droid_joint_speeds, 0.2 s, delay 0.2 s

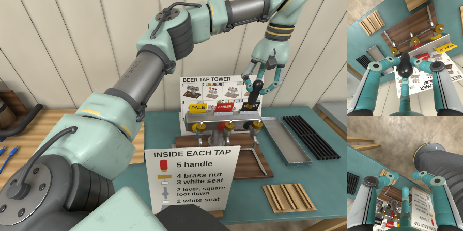R joints 120 54 -98 119 -107 118 63, 396 -260 369, 0 0 -100, -79 62 0, 35, tips 0 -25 147, 22 13 147, -22 13 146. L joints 107 26 -89 67 -126 130 136, 589 189 383, -1 0 -100, -78 63 1, 26, tips 0 21 146, 17 -10 147, -19 -11 146. Torso joints 389. Base. Head 45 42. Camera 86 59 670, 52 53 -67, 71 -71 0

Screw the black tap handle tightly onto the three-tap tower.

[0.00, -0.01, 0.00, 0.01, 0.00, 0.00, 0.01, 0.75, 0.000, 0.000, 0.000, 0.000, 0.000, 0.000, 0.000, 0.000, 0.000, -0.14, -0.01, 0.06, 0.01, -0.02, -0.14, 0.13, 0.92, 0.000, 0.000, 0.000, 0.000, 0.000, 0.000, 0.000, 0.000, 0.000, 0.000, 0.000, 0.000, 0.00, 0.00, 0.00]
